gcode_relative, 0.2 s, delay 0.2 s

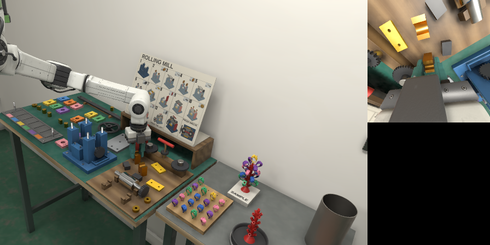R 805 -51 52, 0 0 -100, -95 31 0, 29. Base. Camera 179 -851 741, 66 59 -46, 71 -70 12

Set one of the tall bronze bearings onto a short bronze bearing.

G91 G1 X0.0 Y0.0 Z0.0 A0.0 B0.0 C0.0 S0.2
